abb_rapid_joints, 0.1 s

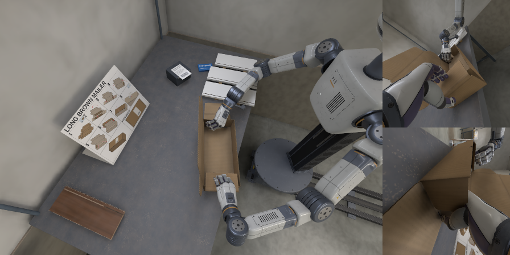R joints 39 30 -50 98 42 -48 -49, 626 -70 19, 67 -8 -74, 12 99 0, 0, tips 14 38 123, 20 50 125, 5 50 123, -13 48 121, -28 48 109. L joints 53 33 -19 47 98 -100 -100, 627 290 90, 17 -44 -88, 16 90 -41, 56, tips 15 -12 125, 21 -83 125, 4 -83 125, -13 -83 121, -28 -85 109. Torso joints 651. Base. Camera 779 490 982, -4 -50 -86, -100 9 0
T_ROB_R: MoveAbsJ [38.8,30.1,-49.9,97.6,41.6,-47.7,-48.8], vmax, fine, tool0;
T_ROB_R: g_MoveTo 0.0;
T_ROB_R: Set_thumb [14.2,37.9,123.4];
T_ROB_R: Set_index [19.6,50.3,125.2];
T_ROB_R: Set_middle [4.6,49.9,123.5];
T_ROB_R: Set_ring [-12.5,48.3,121.5];
T_ROB_R: Set_little [-27.8,48.3,108.5];
T_ROB_L: MoveAbsJ [53.3,32.7,-18.9,47.4,98.5,-100.1,-100.3], vmax, fine, tool0;
T_ROB_L: g_MoveTo 55.8;
T_ROB_L: Set_thumb [14.8,-11.9,124.9];
T_ROB_L: Set_index [21.2,-82.6,125.5];
T_ROB_L: Set_middle [4.5,-82.9,125.5];
T_ROB_L: Set_ring [-12.5,-83.2,121.4];
T_ROB_L: Set_little [-27.9,-85.3,109.2];
Set_torso [651.0];
Set_base [0.0,0.0,0.0];

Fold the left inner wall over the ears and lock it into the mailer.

T_ROB_R: MoveAbsJ [38.3,30.2,-50.0,97.3,41.4,-47.2,-48.8], vmax, fine, tool0;
T_ROB_R: Set_thumb [19.2,65.8,110.0];
T_ROB_R: Set_index [19.2,32.9,116.8];
T_ROB_R: Set_middle [4.7,45.3,120.9];
T_ROB_R: Set_ring [-11.8,44.7,119.7];
T_ROB_R: Set_little [-28.8,48.3,108.5];
T_ROB_L: MoveAbsJ [53.7,32.4,-19.1,46.8,98.3,-100.2,-100.6], vmax, fine, tool0;
T_ROB_L: g_MoveTo 55.5;
T_ROB_L: Set_thumb [14.9,-11.7,124.9];
T_ROB_L: Set_index [20.5,-82.0,125.6];
T_ROB_L: Set_middle [4.4,-82.8,125.5];
T_ROB_L: Set_ring [-12.6,-83.0,121.4];
T_ROB_L: Set_little [-27.9,-86.1,109.5];
Set_base [-0.1,0.0,0.0];
